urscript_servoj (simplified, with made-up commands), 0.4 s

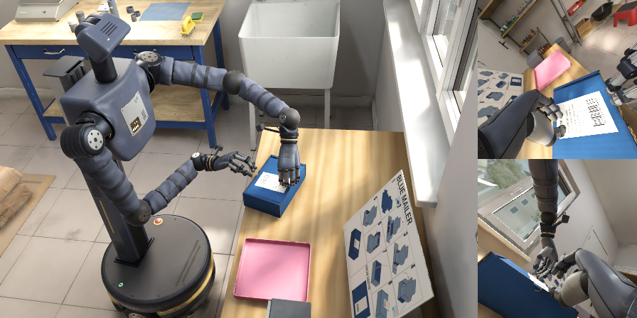R joints 16 1 -67 91 -87 -77 85, 511 48 873, 90 -18 -40, 39 -4 92, 19, tips 14 30 124, 23 64 125, 7 64 125, -10 40 65, -22 39 59. L joints 74 20 -76 59 99 -63 -50, 639 39 864, 2 1 -100, -16 99 0, 14, tips 15 -33 124, 21 -61 125, 4 -62 125, -12 -63 122, -27 -65 109. Torso joints 655. Base. Camera 927 -1061 1961, -29 70 -65, 95 31 -9
right: servoj([0.2842, 0.0181, -1.1728, 1.5881, -1.5221, -1.3437, 1.4795])
right: rq_move(204)
right: set_thumb([0.014, 0.030, 0.124])
right: set_index([0.023, 0.064, 0.125])
right: set_middle([0.007, 0.064, 0.125])
right: set_ring([-0.010, 0.040, 0.065])
right: set_little([-0.022, 0.039, 0.059])
left: servoj([1.2830, 0.3409, -1.3181, 1.0305, 1.7268, -1.0980, -0.8805])
left: rq_move(218)
left: set_thumb([0.015, -0.033, 0.124])
left: set_index([0.021, -0.061, 0.125])
left: set_middle([0.004, -0.062, 0.125])
left: set_ring([-0.012, -0.063, 0.122])
left: set_little([-0.027, -0.065, 0.109])
set_torso([0.655])
set_base([0.000, 0.000, 0.0000])

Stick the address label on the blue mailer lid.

right: servoj([0.1820, 0.1507, -1.1962, 1.8787, -1.5435, -1.3741, 1.3477])
right: rq_move(168)
right: set_thumb([0.015, 0.022, 0.124])
right: set_index([0.023, 0.071, 0.125])
right: set_middle([0.007, 0.071, 0.125])
right: set_ring([-0.010, 0.040, 0.066])
left: servoj([1.2632, 0.4458, -1.3678, 1.2339, 1.7072, -1.0349, -0.7788])
left: rq_move(213)
left: set_thumb([0.015, -0.031, 0.124])
left: set_index([0.021, -0.062, 0.125])
set_base([0.000, 0.000, -0.0002])
